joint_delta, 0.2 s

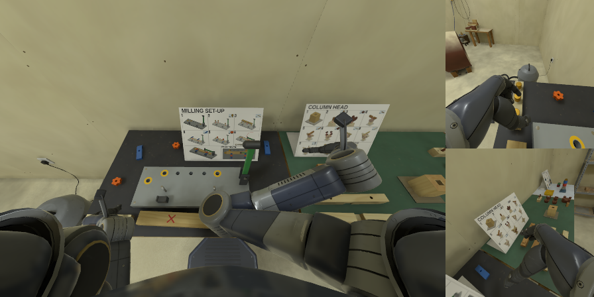R joints -58 53 89 140 -36 -74 22, 400 -340 302, 63 11 -77, 17 -98 0, 96, tips 15 -12 123, 21 106 124, 4 106 125, -13 107 122, -28 104 102. L joints 7 -41 17 126 -34 -59 118, 242 435 115, 57 22 -79, 36 -93 0, 32, tips 15 -14 125, 16 -77 125, 6 -43 73, -10 -41 65, -21 -39 59. Torso joints 714. Base. Head 0 54. Camera 104 0 715, 58 0 -81, 0 -100 0

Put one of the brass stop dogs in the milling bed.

R498499503499502502501500 L555569433406408424612505t500503500i499495500m500500502r500500501l500500501 B500500500
